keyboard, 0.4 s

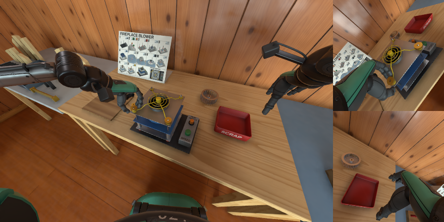R 349 266 277, 0 100 0, 63 0 78, 96, tips 15 -12 123, 21 106 124, 4 106 125, -13 107 122, -28 104 102. L -136 319 303, -2 100 2, -68 0 -73, 33, tips 15 -23 124, 24 -70 125, 6 -71 125, -10 -40 66, -22 -39 60. Base. Head 4 41. Camera 487, -1 75 66, 100 1 0

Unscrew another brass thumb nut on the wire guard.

L> a1 w1 e39 j1 x1
